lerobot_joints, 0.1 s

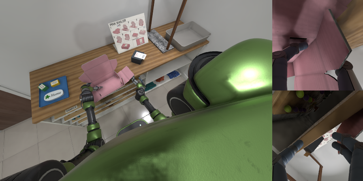R joints -4 -17 93 -66 -46 16, 541 -288 801, 99 -11 -12, 16 82 56, 62, tips 0 -40 145, 12 39 147, -12 39 147. L joints -8 1 93 -24 -24 -111, 652 114 835, 60 -42 -68, 76 56 33, 42, tips 0 9 148, 12 -29 147, -12 -73 148. Torso joints 609. Base. Camera 83 -30 1594, 38 -21 -90, -48 -87 0
{"right_j1.pos": -3.8, "right_j2.pos": -16.6, "right_j3.pos": 93.4, "right_j4.pos": -65.6, "right_j5.pos": -45.9, "right_j6.pos": 15.6, "right_grip.pos": 49, "right_thumb_x.pos": 0.0, "right_thumb_y.pos": -40.4, "right_thumb_z.pos": 145.2, "right_index_x.pos": 11.5, "right_index_y.pos": 38.8, "right_index_z.pos": 146.6, "right_middle_x.pos": -11.5, "right_middle_y.pos": 38.7, "right_middle_z.pos": 146.5, "left_j1.pos": -7.8, "left_j2.pos": 0.8, "left_j3.pos": 93.0, "left_j4.pos": -24.2, "left_j5.pos": -23.8, "left_j6.pos": -110.8, "left_grip.pos": 34, "left_thumb_x.pos": 0.0, "left_thumb_y.pos": 8.8, "left_thumb_z.pos": 147.6, "left_index_x.pos": 11.5, "left_index_y.pos": -28.7, "left_index_z.pos": 147.2, "left_middle_x.pos": -11.5, "left_middle_y.pos": -72.8, "left_middle_z.pos": 148.2, "t1.pos": 609.3, "forward.pos": 0.0, "left.pos": 0.0, "turn_left.pos": 0.0}

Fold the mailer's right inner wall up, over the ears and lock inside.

{"right_j1.pos": -0.5, "right_j2.pos": -18.0, "right_j3.pos": 105.6, "right_j4.pos": -34.8, "right_j5.pos": -49.8, "right_j6.pos": -8.3, "right_grip.pos": 50, "right_thumb_x.pos": 0.0, "right_thumb_y.pos": -40.6, "right_thumb_z.pos": 145.2, "right_index_x.pos": 11.5, "right_index_y.pos": 38.8, "right_index_z.pos": 146.6, "right_middle_x.pos": -11.5, "right_middle_y.pos": 39.0, "right_middle_z.pos": 146.6, "left_j1.pos": -8.0, "left_j2.pos": 0.6, "left_j3.pos": 91.7, "left_j4.pos": -28.3, "left_j5.pos": -22.4, "left_j6.pos": -107.9, "left_grip.pos": 32, "left_thumb_x.pos": 0.0, "left_thumb_y.pos": 4.7, "left_thumb_z.pos": 146.0, "left_index_x.pos": 11.5, "left_index_y.pos": -37.1, "left_index_z.pos": 149.3, "left_middle_x.pos": -11.5, "left_middle_y.pos": -67.9, "left_middle_z.pos": 150.1, "t1.pos": 608.7, "forward.pos": 0.0, "left.pos": 0.0, "turn_left.pos": 0.0}
